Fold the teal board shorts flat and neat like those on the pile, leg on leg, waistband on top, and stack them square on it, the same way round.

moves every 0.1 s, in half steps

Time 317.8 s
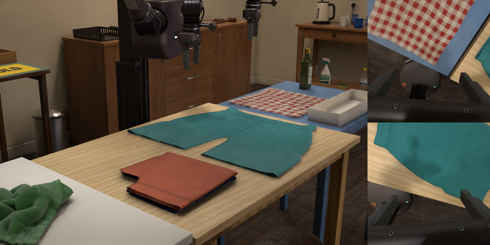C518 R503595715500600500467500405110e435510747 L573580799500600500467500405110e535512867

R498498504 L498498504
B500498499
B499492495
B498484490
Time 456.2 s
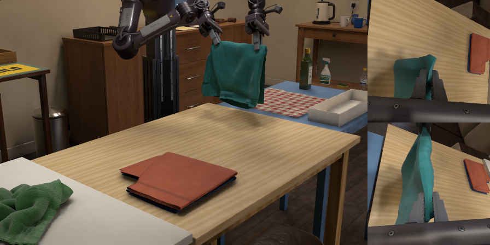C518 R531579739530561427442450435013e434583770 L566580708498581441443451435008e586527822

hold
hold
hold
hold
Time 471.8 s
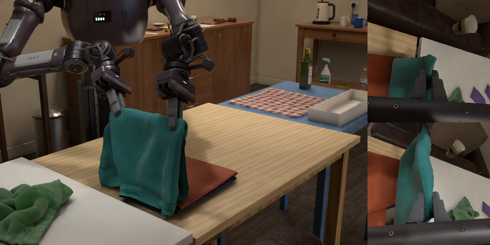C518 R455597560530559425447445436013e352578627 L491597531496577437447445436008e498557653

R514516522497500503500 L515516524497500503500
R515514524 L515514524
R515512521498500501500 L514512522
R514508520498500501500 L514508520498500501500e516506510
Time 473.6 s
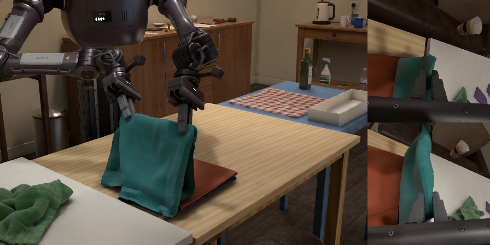C518 R460602567528557423449442437013e355572620 L497603538495575435448442437008e504566661

R514512520497500503500 L514512520
R515514521497500503500 L515514521497500503500
R515516521497500503500 L517516523495500504500
R517518523497500503500 L518518524495500504500
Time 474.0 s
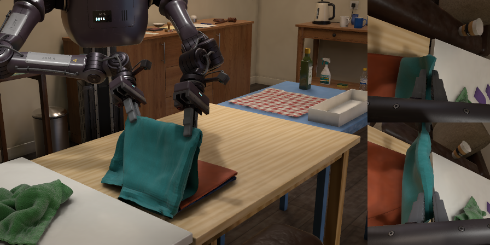C518 R464606571527556422450439438013e358569616 L500606542493574433450439438008e507571666

R518520527495500504500 L518518524497500503500
R519522528495500504500 L518520527497500503500
R521522527495500504500 L521522527494500502500
R519522528495500504500 L521522527493500504500
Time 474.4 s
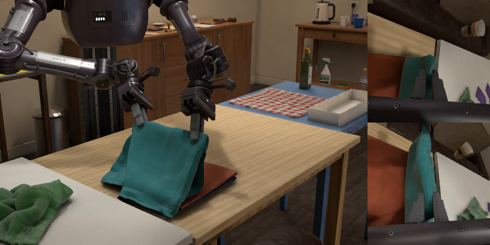C518 R468610576526555420451436440013e365565612 L504611546492572431451436440008e510576672

R519522528495500504500 L521522527495500504500
R520524530495500504500 L522524529495500504500
R520526530495500504500 L520526530494500505500
R520528530494500505500 L520526530494500505500
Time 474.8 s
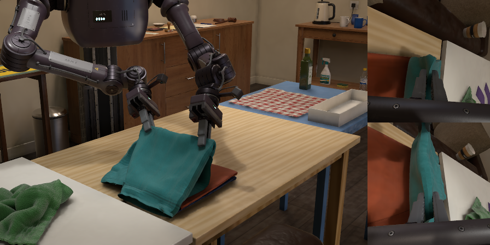C518 R473617582524552418454432443013e375562610 L509617553489568428454432443008e512581680

R520526530494500505500 L521524527493500504500
R520526530493500504500 L521526527493500504500
R521526527493500504500 L519528528492500506500
R518526527494500505500 L519526528492500506500
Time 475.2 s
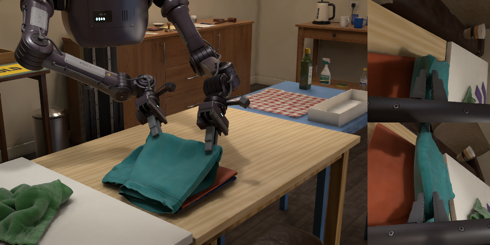C518 R477622587522549416456428447013e386562610 L513623558487564424456428447008e514584687

R518526527495500507500 L518526527494500505500
R518526527494500505500 L518524524494498505500
R516524525494500505500 L518522524494498505500
R515524524494498505500 L515522524494500505500
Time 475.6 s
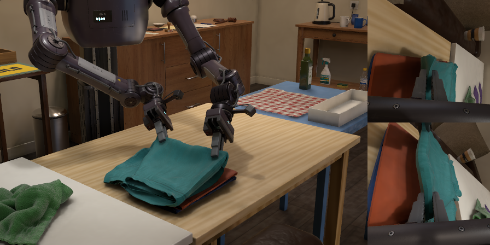C518 R481628593520546413459424450013e395564613 L518629563485560421459424450008e515587693

R514522522494500505500 L514522522494500505500
R513520521495500504500 L513520521495500504500
R513520521495500504500 L511518519495500504500e509500511
R511518519495500504500 L510516518494500502500
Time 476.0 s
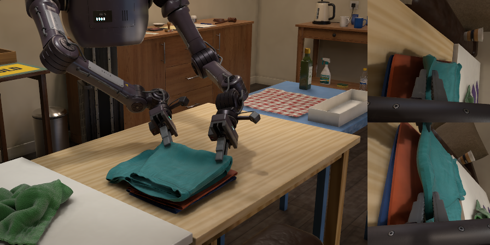C518 R485634598518542411462420454013e402566618 L521634568482556419462420453008e516588698

R510516518495500504500 L511516517494500502500
R507512515497500503500 L510514515495500504500
R506510513496500501500 L506510513
R502506509 L502506509498500501500
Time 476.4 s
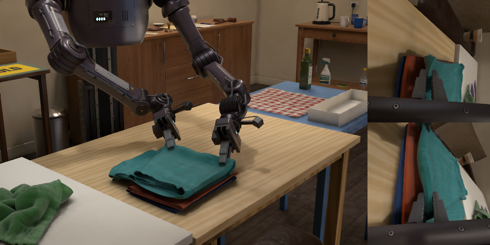C518 R487637600518540410464418456013e407568621 L524637571481553417464418455008e516589700

hold
L498498501
hold
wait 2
R497498500 L496498501
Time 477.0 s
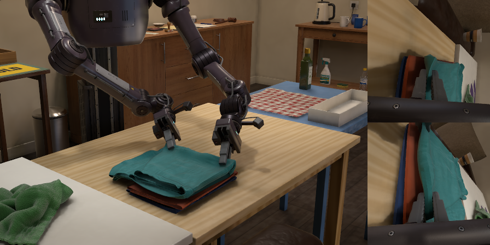C518 R487637601518540410464418456013e407568622 L524638571481553417464418456008e516589700

L494498500
hold
hold
hold
R497500503 L500498503
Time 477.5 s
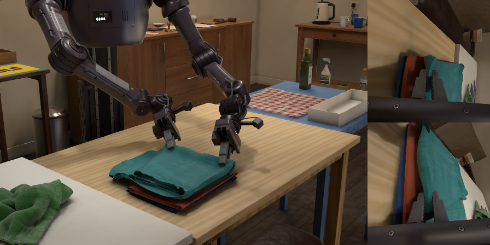C518 R487637600518540410464418456013e407568622 L523638570481553417464418456008e516589700

R500500506 L501498507
R501500507503500500500 L502498509
R501500507 L502500509
L501500504
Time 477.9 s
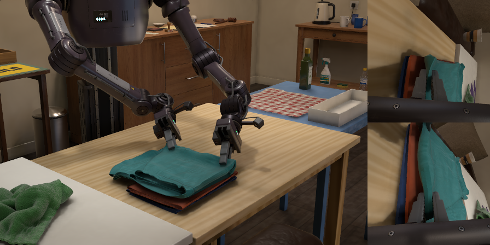C518 R488638601518541411464418455013e407569622 L524638572481553417464418456008e516589701

hold
hold
hold
R495490497499500498539 L494490500502502499540
R492480494 L490482495502502499540
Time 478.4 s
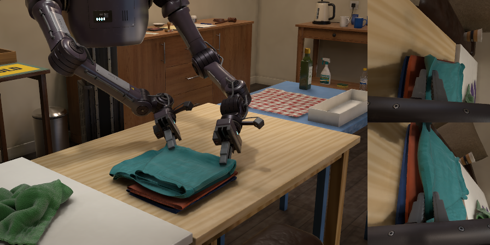C518 R488637601518541410464418456013e407568622 L524637571481553418464418456008e516589701

R491478492 L489478491500500500540
R489482491 L488480492500500500540
R493488495 L493486495500500500527
hold
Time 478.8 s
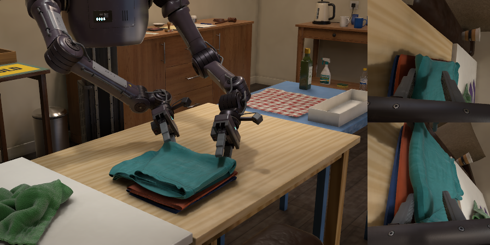C518 R486634599518541410463418456052e405566619 L523634570481554418463418455048e516588700

R502498506 L501498504
R506498510 L505498512
R510498515 L510498518
R514498520 L515496521
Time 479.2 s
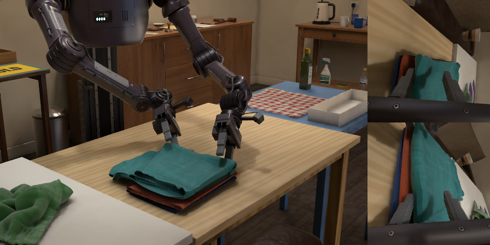C518 R488634601518541410464418456052e407567620 L524634571481554418464418455050e517588701

R517498523 L517498523
R518498524 L518498524
R521496527 L519496526
R519494526 L521492527
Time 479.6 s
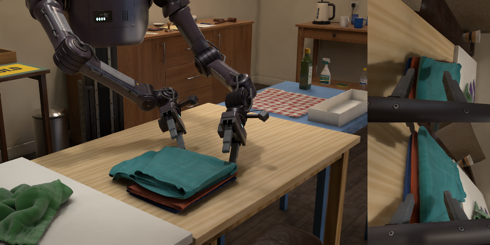C518 R492633606518541410463418456052e411568624 L529634576481554418464418455050e519588705

R518488524 L518488524
R517480523 L517482523
R510470521505502496500 L511476522505502496500
R503462519512504492500 L504470520508504494500
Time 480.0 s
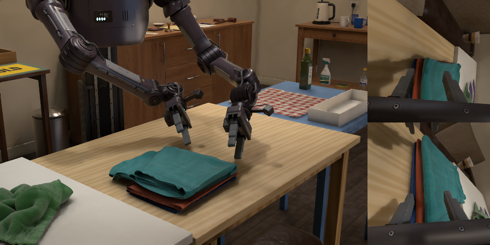C518 R496629611518542411462419455052e414568626 L533630582481555419462419454050e522587710

R500460513513506491500 L503466519510504494500
R499462508512508492500 L500468518512506492500
R499464508512508492500 L500468518512506492500
R498468507512506492500 L500468518510504494500
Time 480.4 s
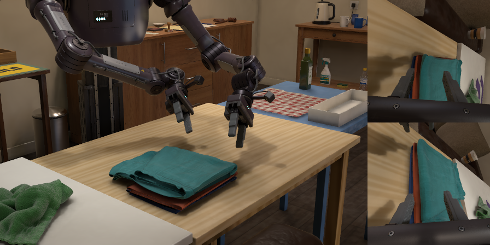C518 R497622613516549414456425450052e411568624 L533624585481561423457425450050e526584711

R491472502512504492500 L500468518510504494500
R487476498512502492500 L496468517510506494500
R482476491510502494500 L496468517512506495500
R477476488510502494500 L496470517513504497500
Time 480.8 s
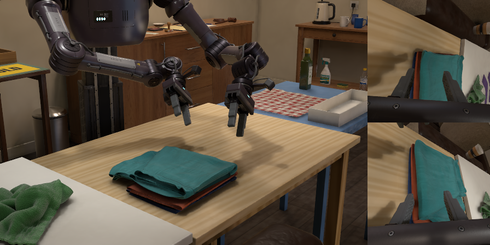C518 R495616613517556419451434444052e406568621 L533617589481569430452432445050e529581710

R470478486510502494500 L493470516513504500500
R466480484509502492500 L491470518513504500500
R463482481508502494500 L491470518513504497500e520476480
R459482480509502495500 L489470518513506497500e524468482
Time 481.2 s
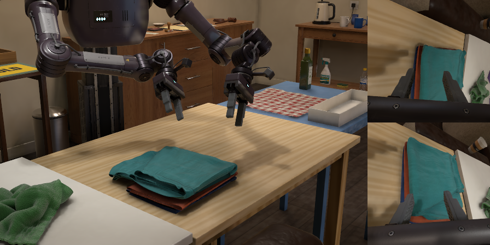C518 R488612609519562423447441440052e396569617 L532611593480576438449438440050e533577706

R458482478510502494500 L489468518512506498500e528464484
R456484477510502494500 L487468519512504498500e528462484
R456486479510502494500 L486470520513504500500e525462484
R458486481510502494500 L484470519513504500500e524460482
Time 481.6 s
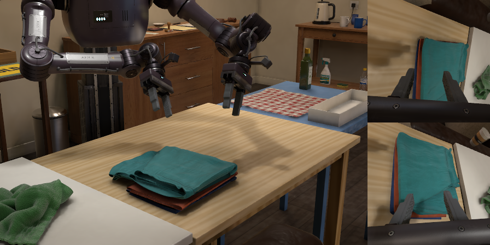C518 R479608604521567429443449436052e383572616 L530604597479582446446444437050e539569704

R460486484510502494500 L483470520513504497500e522460479
R463488487510502494500 L482470518513504497500e519460479
R464488489513502494500 L479470518513506500500e523450481
R464488489515502495500 L478470521513506500500e528438487
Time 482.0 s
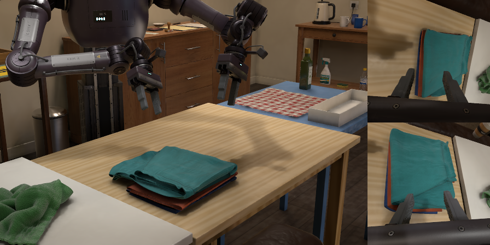C518 R471606601523572435440458432052e372578621 L526598600479587455443451433050e544560701

R461490488515504495500 L478470521513504497500e527434488
R461490488513504494500 L477470519513504497500e521434485
R460490490515502495500 L476470518513504500500e517434483
R460490490515502495500 L474470519513504500500e513434481
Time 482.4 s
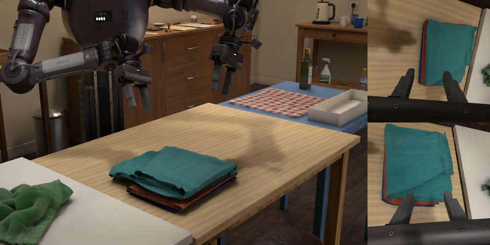C518 R463604598525579443438468429052e365586632 L522592604479591464441459431050e549545699

R461492491515502495500 L473472521513504497500e509436482
R461492491513502494500 L472472519513506497500e503440479
R459492492515504493500 L472472519512506498500e501440476
R461494491515504495500 L473474518512504498500e497448479
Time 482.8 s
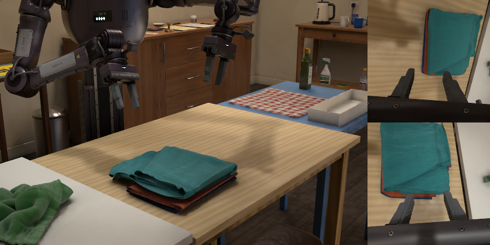C518 R455602596527584452435479427052e364594647 L517586608479594474437467429050e551531696

R475496495 L482484513507502499500e498466486
L493494504
R498500501500500500500
L498498501
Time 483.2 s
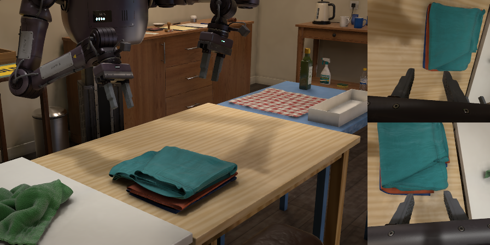C518 R452602595528585455435483426052e365596651 L515584610479595477437469429050e551527694

hold
R495498504500500500540 L495498504500500500540
R488496505500500500540 L491496511500500500540
R478496505500500500540e491504518 L487496519500500500540e502492509
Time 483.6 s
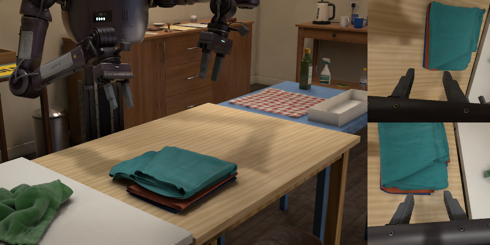C518 R451602595528585456435483426055e364596652 L514584610479595477437469429050e551527695

R471496509500500500540e486506527 L482494526500500500540e505484515
R467498510500500500540e482504528 L479492531500500500540e504480517
R464496510e480502525 L476492536500500500540e504480520
R462496511e480502525 L476494536e505480522
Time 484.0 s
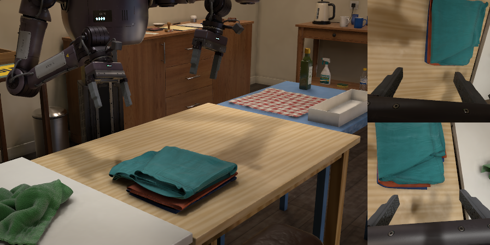C518 R444601597528585456435483426110e360596657 L510583617479595477437469429090e552523700

R462496511 L476494534e503484519
R465496509 L478494532e503508513
R470498507 L481494527e501528504
R477498507 L490496522500502500500e500532503
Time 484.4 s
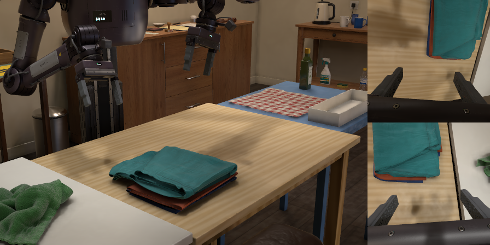C518 R437600599528585456435483426110e355597663 L506582623479595477437469429090e553524704

R485500505 L495500512
R494498502
L498498501
hold
